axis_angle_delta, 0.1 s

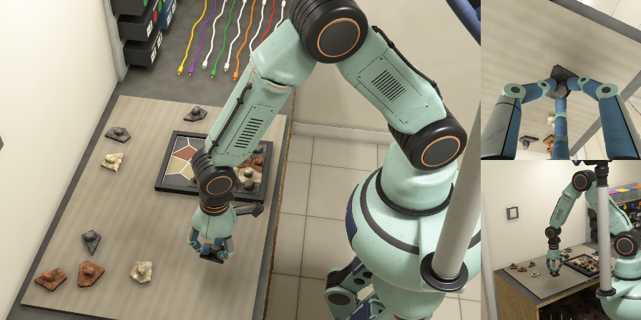R 388 178 90, 1 0 -100, 17 99 1, 19, tips 0 -16 145, 16 9 145, -17 10 146. Base. Camera 222 876 1145, 11 -67 -73, -99 -17 1

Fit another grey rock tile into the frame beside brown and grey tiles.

position: 0.9 -4.6 0.0; rotation: 0.00 0.02 -1.00 21.0; gripper: 0.5; thumb: 0.0 1.1 -0.5; index: -1.4 -0.9 -0.8; middle: 1.4 -0.9 -0.8
base: 0.0 0.0 0.0
